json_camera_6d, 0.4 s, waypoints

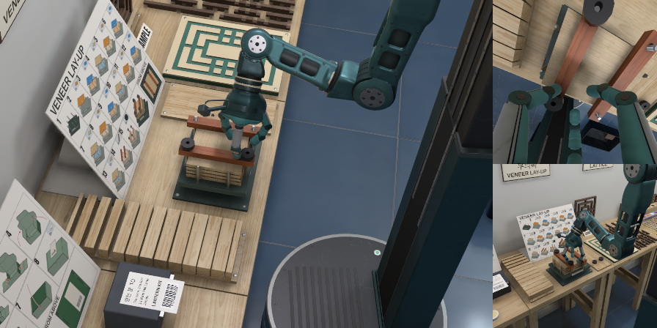R -12 -50 1851, -7 66 75, 24 -72 65, 46, tips 0 -34 153, 26 15 152, -26 15 152. Base. Camera 1487, 7 -66 -75
{"arm": {"position": [-0.012, -0.050, 1.851], "rotation": [-0.969, -0.224, 0.105, 0.237, -0.719, 0.654], "gripper": 0.046, "thumb": [0.000, -0.034, 0.153], "index": [0.026, 0.015, 0.152], "middle": [-0.026, 0.015, 0.152]}, "base": [0.000, 0.000, 0.000]}

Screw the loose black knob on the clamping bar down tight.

{"arm": {"position": [0.015, -0.029, 1.835], "rotation": [-0.969, -0.224, 0.104, 0.236, -0.720, 0.652], "gripper": 0.043, "thumb": [0.000, -0.029, 0.152], "index": [0.027, 0.015, 0.152], "middle": [-0.026, 0.015, 0.152]}, "base": [0.000, 0.000, 0.000]}
